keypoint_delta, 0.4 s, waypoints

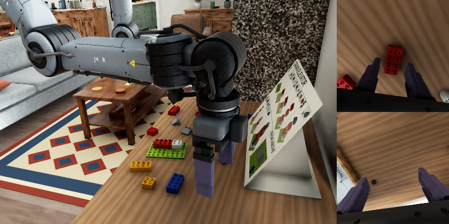R 71 308 407, 0 100 0, 50 0 86, 94. L 126 467 1073, 0 100 0, 39 0 -92, 48. Base. Camera 1266, -2 41 91, 100 5 0

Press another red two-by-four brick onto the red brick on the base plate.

L500529500 B500500500
